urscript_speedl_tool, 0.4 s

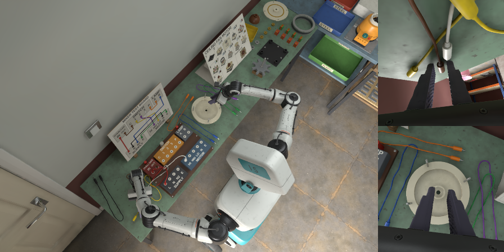R 215 1654 868, -38 91 17, 41 0 91, 23. L -171 1808 211, 13 70 -71, 99 0 17, 23. Base. Camera 1825, 4 92 39, 100 -5 0

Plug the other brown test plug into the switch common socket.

speedl(in_tool([0.000, 0.000, 0.000, 0.00, 0.00, 0.00]), a=5) # right
rq_move(208) # right
speedl(in_tool([-0.007, 0.000, -0.010, 0.00, 0.00, 0.00]), a=5) # left
rq_move(255) # left
set_base([0.000, 0.000, 0.000])
